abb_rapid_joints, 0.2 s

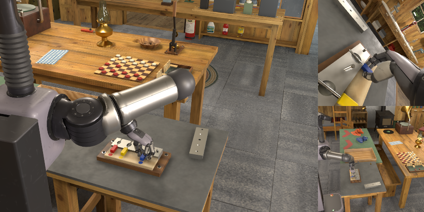R joints 108 48 43 126 74 92 -8, 359 -228 45, 0 0 -100, -8 -100 0, 19, tips 12 23 104, 20 54 105, 5 54 105, -8 35 48. Torso joints 815. Base. Camera -605 -501 816, 85 20 -49, 24 -97 3
MoveAbsJ [108.0,48.0,42.7,125.6,73.8,92.4,-8.0], vmax, fine, tool0;
g_MoveTo 18.8;
Set_thumb [11.8,22.9,104.0];
Set_index [20.3,54.4,104.9];
Set_middle [4.7,54.3,105.4];
Set_ring [-8.2,35.2,48.3];
Set_torso [815.2];
Set_base [0.0,0.0,0.0];

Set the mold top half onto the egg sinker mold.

MoveAbsJ [110.0,49.1,42.9,126.2,74.9,93.5,-9.5], vmax, fine, tool0;
g_MoveTo 20.0;
Set_thumb [12.5,22.8,104.0];
Set_index [20.3,55.4,104.9];
Set_middle [4.7,56.0,105.4];
Set_ring [-8.2,33.6,53.9];
Set_base [-0.2,-0.2,0.0];
